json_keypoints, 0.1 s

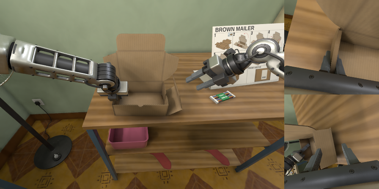R 513 -209 118, 33 56 -76, 1 -81 -59, 56. L 539 109 26, 50 0 -87, 0 -100 0, 9. Base. Head 0 42. Camera 122 -1 411, 74 0 -67, 0 -100 0
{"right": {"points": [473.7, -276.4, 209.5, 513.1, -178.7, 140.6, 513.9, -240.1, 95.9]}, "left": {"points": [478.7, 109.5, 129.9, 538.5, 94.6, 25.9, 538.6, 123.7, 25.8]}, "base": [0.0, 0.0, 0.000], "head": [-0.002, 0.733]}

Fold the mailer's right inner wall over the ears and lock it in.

{"right": {"points": [475.9, -284.3, 161.0, 514.2, -173.0, 116.4, 514.5, -222.2, 58.6]}, "left": {"points": [477.3, 110.7, 121.4, 540.6, 100.6, 19.5, 540.6, 120.6, 19.4]}, "base": [0.1, 0.0, 0.000]}
